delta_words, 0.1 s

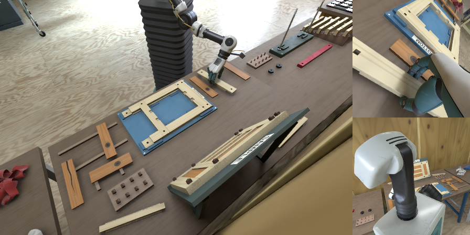R 198 716 834, 0 100 0, -73 0 -68, 39, tips 15 19 124, 23 73 125, 6 73 125, -10 40 63, -21 39 57. Base. Camera 1560, -5 79 61, 100 6 0

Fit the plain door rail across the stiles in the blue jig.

R left 2 up 31 near 1 close 15t501519495i499489498m499489497r500500498l501500498
